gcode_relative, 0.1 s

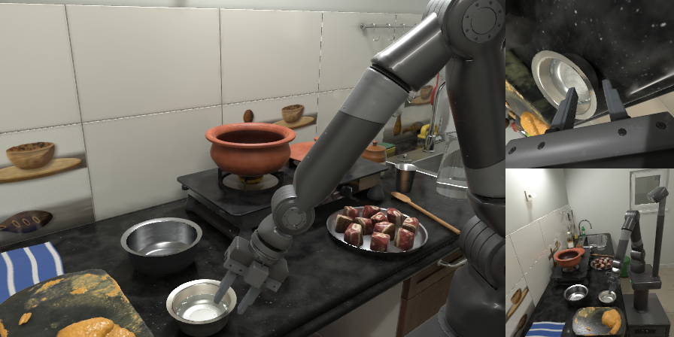R 341 415 52, 29 41 -87, -49 -71 -50, 40. Camera -208 766 551, 76 -56 -33, -59 -81 0

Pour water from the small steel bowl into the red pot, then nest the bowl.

G91 G1 X0.8 Y1.9 Z-2.8
